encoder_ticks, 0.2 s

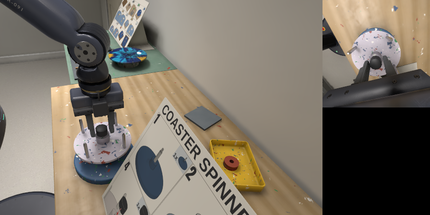R joints 20 33 97 0 49 -109, 445 -141 116, 0 0 -100, 100 -1 0, 37. Torso joints 547. Base. Camera 408 -563 496, 34 72 -60, 92 -39 6
2277,2428,3157,2047,2609,803,37,547,0,0,2048

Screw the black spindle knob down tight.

2276,2428,3159,2046,2607,498,37,547,0,0,2048
